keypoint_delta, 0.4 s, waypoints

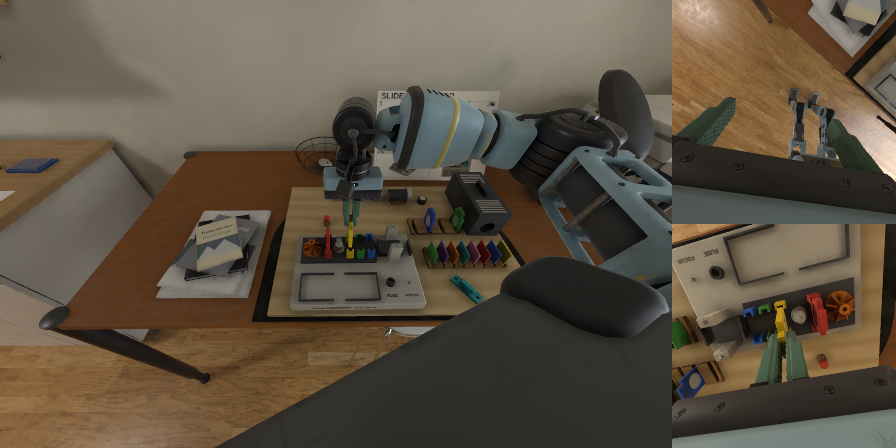R 33 367 352, 1 99 -10, -100 1 -2, 7. L -396 119 60, 0 100 0, 91 0 41, 110. Base. Head -24 47. Camera 520, 0 73 68, 100 0 0

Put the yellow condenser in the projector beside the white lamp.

R501508498496501501505500501 L500500500 B500500500
